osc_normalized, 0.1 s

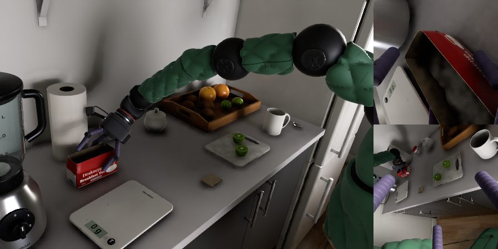R 455 -51 324, 30 88 -37, 86 -42 -29, 102. L 270 840 67, -56 56 -62, 83 39 -39, 96. Camera -505 648 594, 89 -9 -45, -5 -99 11

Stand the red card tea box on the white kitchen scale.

[0.000, 0.000, 0.000, 0.000, 0.000, 0.000, -1.00, -0.003, -0.002, 0.000, -0.002, 0.003, 0.003, -0.61]
